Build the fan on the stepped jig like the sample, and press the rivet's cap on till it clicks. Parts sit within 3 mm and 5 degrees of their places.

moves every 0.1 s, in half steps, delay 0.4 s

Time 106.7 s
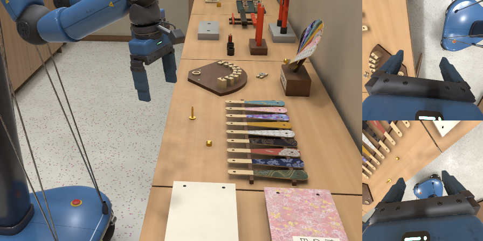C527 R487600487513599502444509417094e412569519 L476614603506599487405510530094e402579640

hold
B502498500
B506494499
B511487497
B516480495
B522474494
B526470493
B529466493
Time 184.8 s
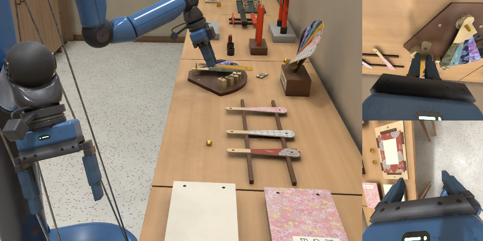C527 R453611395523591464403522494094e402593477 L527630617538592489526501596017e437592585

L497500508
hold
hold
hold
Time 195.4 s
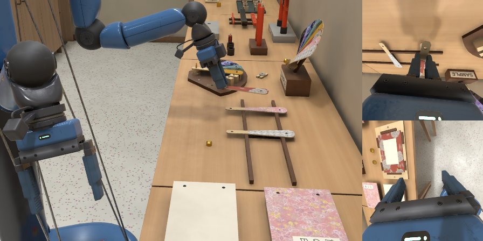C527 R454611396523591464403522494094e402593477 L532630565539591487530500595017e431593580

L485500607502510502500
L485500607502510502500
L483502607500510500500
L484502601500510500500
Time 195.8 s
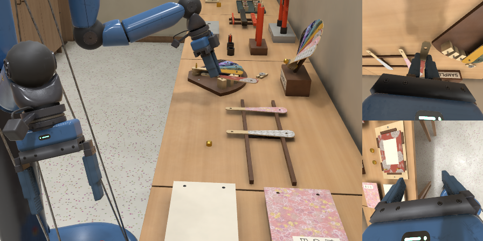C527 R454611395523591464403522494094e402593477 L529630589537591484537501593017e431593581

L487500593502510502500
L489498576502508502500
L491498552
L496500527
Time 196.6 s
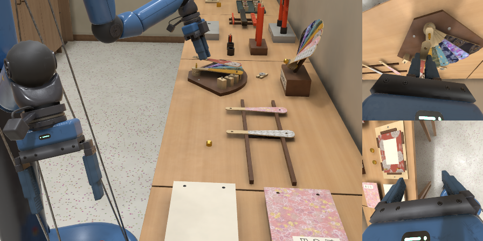C527 R454611396523591464403522494094e402593477 L522630631535592479550500586017e443591592

hold
hold
hold
L500498500500502500500
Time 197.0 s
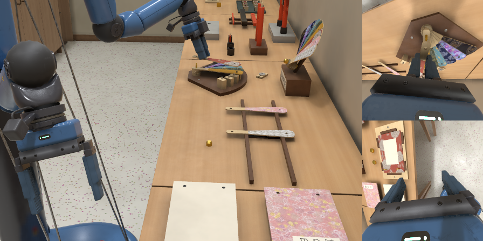C527 R454611395523591464403522494094e402593477 L522630633534592480550500586017e443591593

hold
hold
hold
L500512498
L502526498500498498500
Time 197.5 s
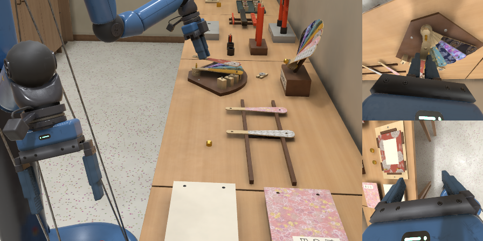C527 R454611396523591464403522494094e402593477 L522630633534592480550500586017e443591593

L502530498
L500526500
L498520500
L498514500
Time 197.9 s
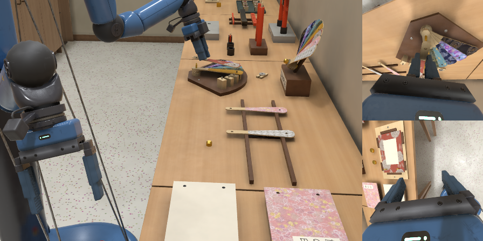C527 R454611396523591464403522494094e402593477 L522632633534592479551500586017e443591593

L500508500
hold
hold
L500506500
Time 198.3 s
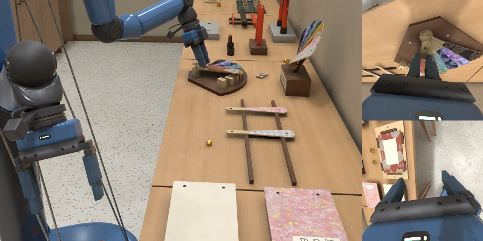C527 R454611396523591464403522494094e402593477 L522637633535591480550500586017e442591592

L500510500
L500514500
L500516500
hold
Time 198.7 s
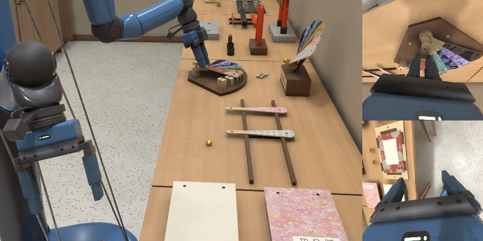C527 R453611395523591464403522494094e402593477 L522638633535591480550500586017e442591592

hold
L503502504500500500500
hold
L502504502
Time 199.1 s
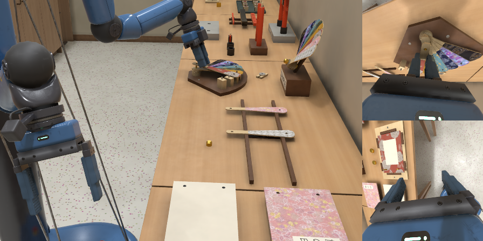C527 R453611395523591465403522494094e401592477 L522638633536591480550499586017e442591592

hold
hold
L500500500500500500500
hold
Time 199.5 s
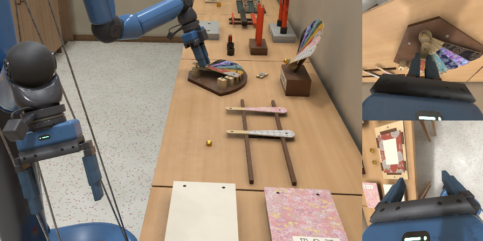C527 R454611395523591464403522494094e402593477 L522638633536591479551500586017e442591592

hold
hold
hold
L500498500500500500519
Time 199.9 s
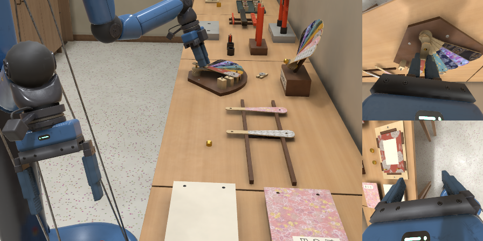C527 R453611395523591465403522494094e402593477 L522638633536591480551499586017e442591592

hold
hold
hold
hold
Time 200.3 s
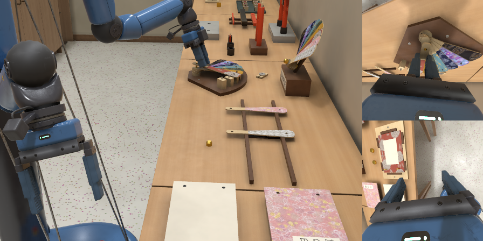C527 R454611395523591464403522494094e402593477 L522638633536591480551499586017e442591592

L500500500
hold
L498492500500500502500
L498482498
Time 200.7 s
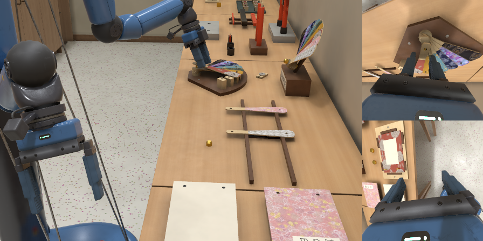C527 R454611396523591464403522494094e402593477 L523638633536591479551500586036e442591592

L506470475500496502500
L516464445500490502500
L525474424500486500500
L531492409500484500500
L533504404500482500500
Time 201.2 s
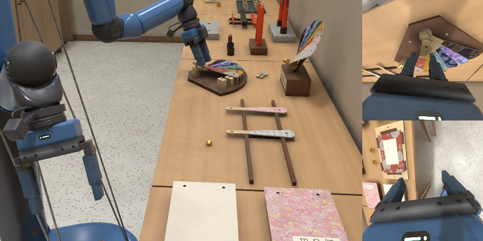C527 R454611396523591464403522494094e402593477 L522635633535591480550500586036e442591592

L533506404498482500500
L531504407498482500500
L531506405500482500500
L531510405500484500500
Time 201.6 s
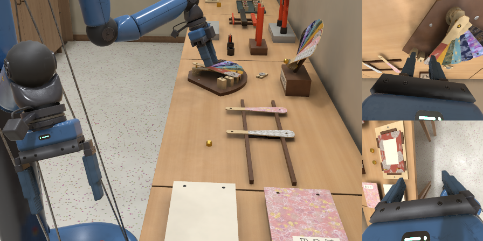C527 R453611395523591464403522494094e402593477 L528631615536592484541500591036e439592587

L531514405500484500500
L531518407500484500500
L531520409498484498500
L530522415498484500500
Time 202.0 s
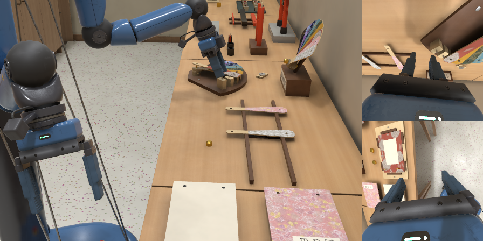C527 R454611396523591464403522494094e402593477 L534632597537592489529500596036e436592582

L525522424498486500500
L518514443500490500500
L511508466500494500500
L506504483
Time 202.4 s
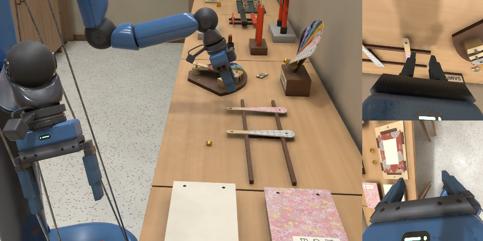C527 R454611395523591464403522494094e402593477 L542637573539592494515500599036e439592580

L499502496498498500500
hold
hold
hold
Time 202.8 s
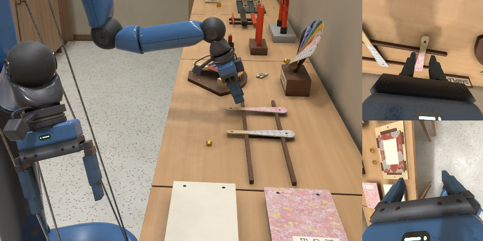C527 R454611395523591464403522494094e402593477 L546640562539592497508499600036e444591578

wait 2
L506516501
L512532502
L510534503
L506528501
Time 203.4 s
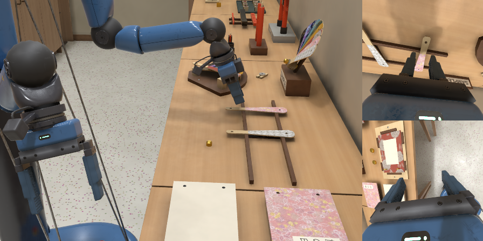C527 R454611395523591464403522494094e402593477 L546640562539592497508500600036e444591578

L502516500
hold
hold
hold
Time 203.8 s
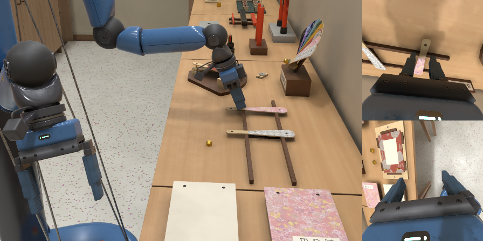C527 R454611395523591464403522494094e402593477 L547646562538592497508500600036e446591578

hold
hold
hold
L500500498
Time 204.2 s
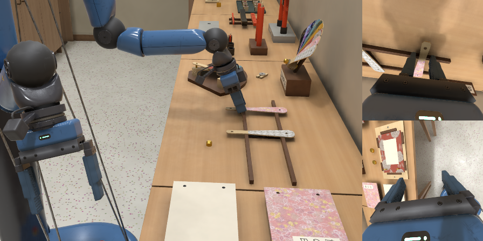C527 R454611395523591464403522494094e402593477 L548648562539592497508500600036e446591578

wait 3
L500500502502502500464
hold
L500500500500500500500
hold
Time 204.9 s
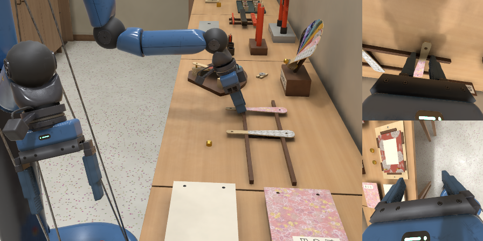C527 R454611395523591464403522494094e402593477 L548648562539592497508500600036e446591578

hold
hold
L500488500
L500468500
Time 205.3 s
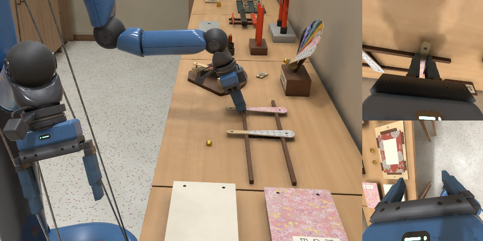C527 R454611395523591464403522494094e402593477 L548648562539592497508500600017e446591578

L497444507500502500500
L492420517500504500500
L484424541500512500500
L472452571500520500500
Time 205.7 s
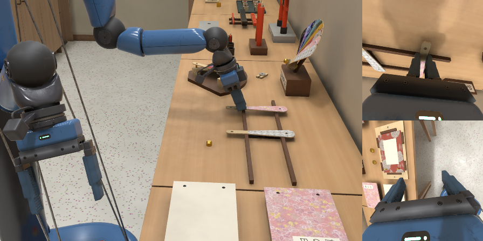C527 R454611395523591464403522494094e402593477 L548646562539592497508500600017e446591578

L465480592500526500500
L462496598500528500500
L462502598500526500500
L464502598500526500500
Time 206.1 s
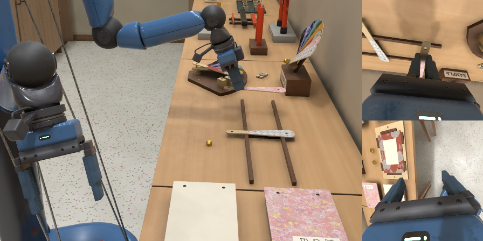C527 R454611395523591465403522494094e402593477 L545631569539592494515500599017e445591579

L462502598502528502500
L462502598502528502500
L461502596500528502500
L462502598500528502500
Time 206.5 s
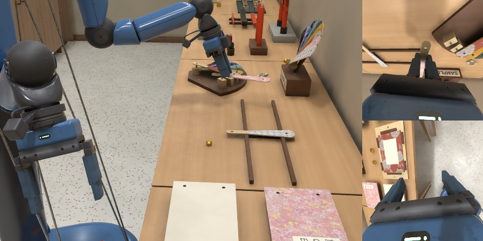C527 R454611396523591464403522494094e402593477 L537630590537592486535501594017e439592582

L463502596502526500500
L466500588502524500500
L471500569502520502500
L482500545500514502500
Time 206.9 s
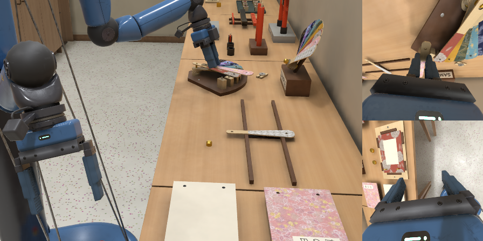C527 R454611395523591465403522494094e402593477 L528630612532592478554501584017e440592586

L491500523500508500500
L497500508
hold
hold
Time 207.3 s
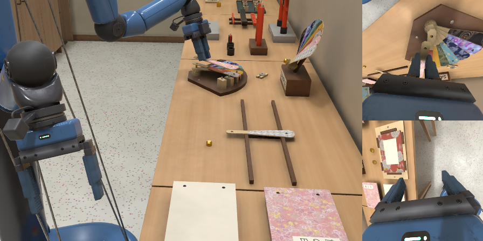C527 R454611396523591464403522494094e402593477 L521630629528592474568500574017e445590593

hold
hold
hold
hold
hold
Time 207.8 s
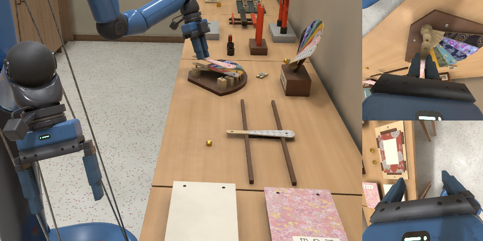C527 R454611395523591464403522494094e402593477 L521630631528592473569500572017e446590595

hold
L506500483500494500500
L514500460500488500500
L527498432500482500500
L536498410500476500500
L538500402500472500500
L538500402500472498500
L538498402500472498500
